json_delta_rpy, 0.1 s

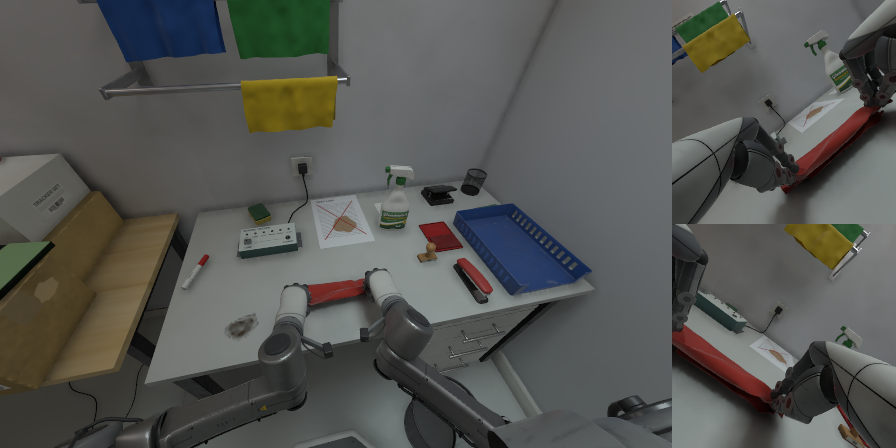R 506 -190 780, 46 0 -89, 89 0 46, 0, tips 17 43 135, 26 53 135, 4 53 136, -11 51 132. L 500 2 781, 45 -8 -89, -88 14 -46, 0, tips 18 -46 135, 30 -55 136, 4 -52 136, -12 -51 131. Base. Head -11 43. Camera 134 -17 1412, 72 -15 -68, -20 -98 0

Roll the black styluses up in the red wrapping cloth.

{"right": {"position": {"x": -0.7, "y": -0.4, "z": -3.9}, "rotation": {"roll": 0.1, "pitch": -3.0, "yaw": 0.0}}, "left": {"position": {"x": -0.7, "y": 0.1, "z": -3.8}, "rotation": {"roll": -0.3, "pitch": -3.0, "yaw": 0.1}}}
